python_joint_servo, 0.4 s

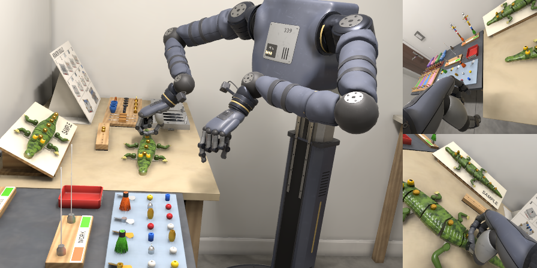R joints 40 69 -86 129 6 -77 107, 392 -300 32, 5 -2 -100, 89 -45 6, 0, tips 16 43 105, 20 52 106, 7 45 63, -10 43 56, -22 42 51. L joints 57 40 -87 130 22 -91 88, 419 101 103, 0 0 -100, -100 0 0, 34, tips 15 -13 124, 15 -80 125, 6 -43 74, -10 -41 66, -21 -39 60. Torso joints 794. Base. Camera 1177 1020 527, -58 -76 -29, -81 59 9
right.servo_j([0.696, 1.196, -1.499, 2.254, 0.106, -1.350, 1.862])
right.gripper.move(0.000)
right.move_thumb(0.016, 0.043, 0.105)
right.move_index(0.020, 0.052, 0.106)
right.move_middle(0.007, 0.045, 0.063)
right.move_ring(-0.010, 0.043, 0.056)
right.move_little(-0.022, 0.042, 0.051)
left.servo_j([0.990, 0.707, -1.522, 2.272, 0.378, -1.580, 1.536])
left.gripper.move(0.034)
left.move_thumb(0.015, -0.013, 0.124)
left.move_index(0.015, -0.080, 0.125)
left.move_middle(0.006, -0.043, 0.074)
left.move_ring(-0.010, -0.041, 0.066)
left.move_little(-0.021, -0.039, 0.060)
torso.move(0.794)
base.move(0.000, 0.000, 0.000)

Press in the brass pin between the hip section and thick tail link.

right.servo_j([0.707, 1.200, -1.488, 2.261, 0.142, -1.358, 1.839])
right.move_thumb(0.019, 0.046, 0.100)
right.move_index(0.021, 0.047, 0.101)
right.move_middle(0.007, 0.043, 0.069)
right.move_ring(-0.010, 0.041, 0.062)
right.move_little(-0.021, 0.040, 0.056)
left.servo_j([0.991, 0.707, -1.521, 2.274, 0.379, -1.582, 1.536])
left.move_thumb(0.015, -0.012, 0.124)
left.move_middle(0.006, -0.044, 0.073)
left.move_little(-0.022, -0.039, 0.059)
